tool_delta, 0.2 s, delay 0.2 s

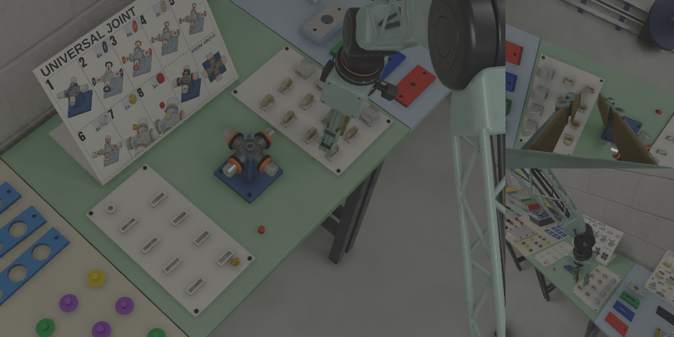R 217 1277 855, -6 100 2, -48 -1 -88, 44. Base. Camera 1359, 3 86 51, 100 -3 0

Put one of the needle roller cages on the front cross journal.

R521501512502507527500 B500500500
